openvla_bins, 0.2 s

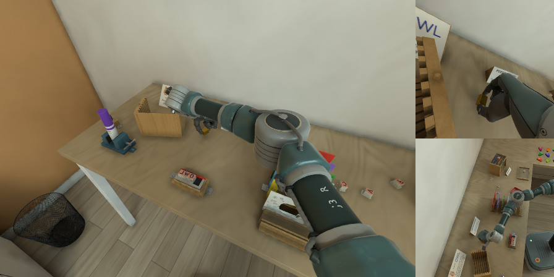R -12 -36 743, 0 70 71, 80 -43 42, 11, tips 15 29 124, 16 67 125, 6 44 72, -10 40 64, -21 40 58. Base. Camera 1335, 0 -71 -71

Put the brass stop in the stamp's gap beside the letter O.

126 138 99 129 119 119 0 128 128 128 128 128 128 128 128 126 128 128 126 128 129 127 128 128 128
